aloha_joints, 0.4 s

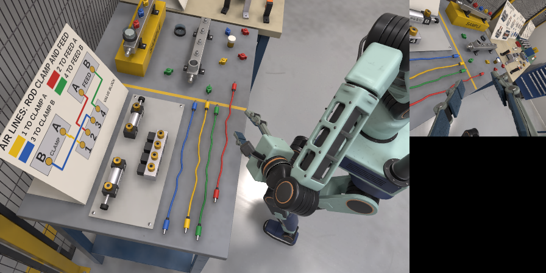R joints -50 37 30 97 118 -102 80, 360 317 205, 62 -63 -47, 0 -60 80, 57. Torso joints 330. Camera 276 804 936, 19 -47 -86, -85 -52 10
[-0.877, 0.643, 0.530, 1.692, 2.054, -1.779, 1.396, 0.41, 0.330]

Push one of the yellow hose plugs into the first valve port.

[-0.747, 0.831, 0.481, 1.531, 1.960, -1.727, 0.905, 0.23, 0.330]
